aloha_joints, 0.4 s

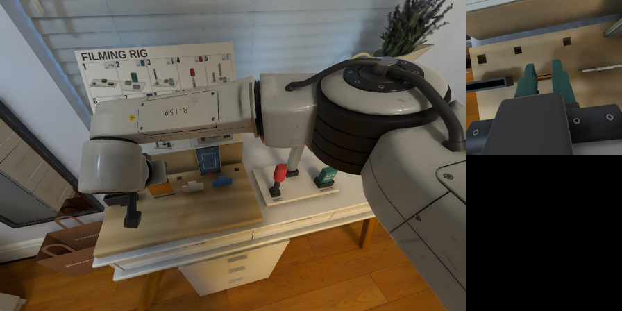R joints -6 95 -102 83 -120 70 -99, 814 430 871, 56 17 -81, 29 -96 0, 23. Torso joints 329. Base. Head 4 44. Camera 524 201 1254, 71 5 -70, 7 -100 0
[-0.108, 1.654, -1.786, 1.452, -2.093, 1.215, -1.720, 0.24, 0.329, 0.000, 0.000, 0.000, 0.067, 0.772]

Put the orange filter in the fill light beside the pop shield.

[0.015, 1.738, -1.709, 1.558, -2.017, 1.261, -1.780, 0.00, 0.331, 0.000, 0.000, 0.000, 0.068, 0.772]
